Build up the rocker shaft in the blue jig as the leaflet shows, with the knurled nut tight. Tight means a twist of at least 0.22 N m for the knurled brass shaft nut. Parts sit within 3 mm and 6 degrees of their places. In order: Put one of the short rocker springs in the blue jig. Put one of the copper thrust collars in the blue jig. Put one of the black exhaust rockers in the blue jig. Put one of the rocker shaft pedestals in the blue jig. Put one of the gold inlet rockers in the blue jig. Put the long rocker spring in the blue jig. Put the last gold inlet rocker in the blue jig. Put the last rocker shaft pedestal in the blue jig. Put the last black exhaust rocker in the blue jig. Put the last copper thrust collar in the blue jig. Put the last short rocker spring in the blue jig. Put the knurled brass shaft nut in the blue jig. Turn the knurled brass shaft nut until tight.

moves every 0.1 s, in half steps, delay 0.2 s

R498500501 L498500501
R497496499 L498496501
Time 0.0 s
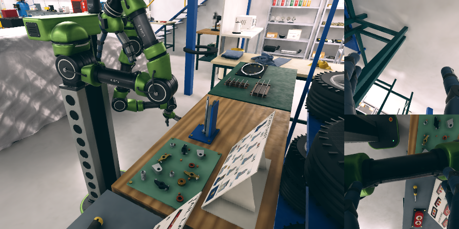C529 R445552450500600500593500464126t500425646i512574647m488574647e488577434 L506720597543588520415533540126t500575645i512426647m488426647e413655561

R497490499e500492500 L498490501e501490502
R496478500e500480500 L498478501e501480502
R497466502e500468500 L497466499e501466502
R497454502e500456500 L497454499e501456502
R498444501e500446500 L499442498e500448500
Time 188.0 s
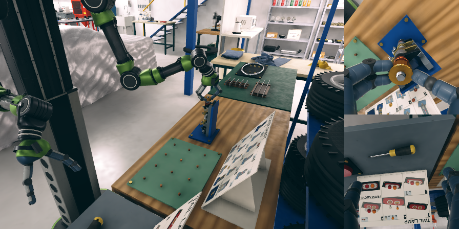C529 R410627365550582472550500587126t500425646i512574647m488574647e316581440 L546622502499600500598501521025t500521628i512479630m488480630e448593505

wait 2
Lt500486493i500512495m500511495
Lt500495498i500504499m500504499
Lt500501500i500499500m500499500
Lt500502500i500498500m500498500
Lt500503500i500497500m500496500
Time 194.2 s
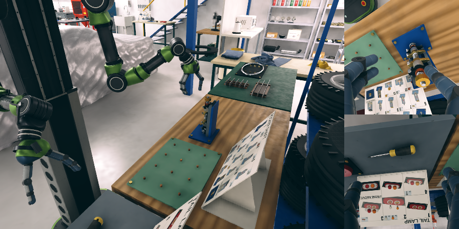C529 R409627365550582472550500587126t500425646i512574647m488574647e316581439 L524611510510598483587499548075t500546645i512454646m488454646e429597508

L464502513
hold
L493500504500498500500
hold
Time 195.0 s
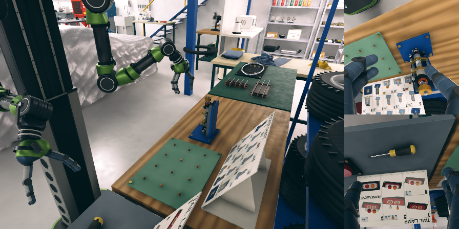C529 R409627365550582472550500587126t500425646i512574647m488574647e316581439 L515611514514597480583500557075t500547645i512454646m488454647e417598507

hold
hold
hold
hold
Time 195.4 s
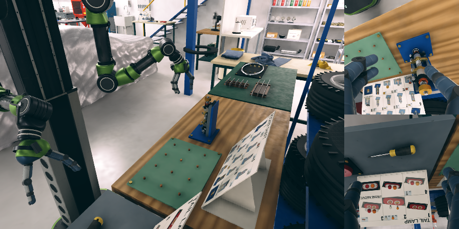C529 R409627365550582472550500587126t500425646i512574647m488574647e316581439 L515611514514597480583500556075t500547645i512454646m488454647e417598507

hold
hold
hold
hold
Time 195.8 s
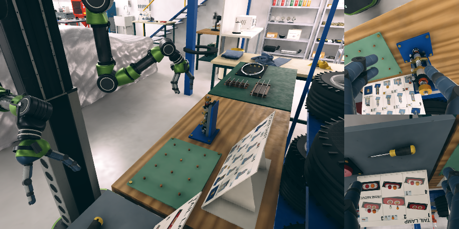C529 R409627365550582472550500587126t500425646i512574647m488574647e316581439 L515611514514597480583500556075t500547645i512454646m488454647e417598507

done
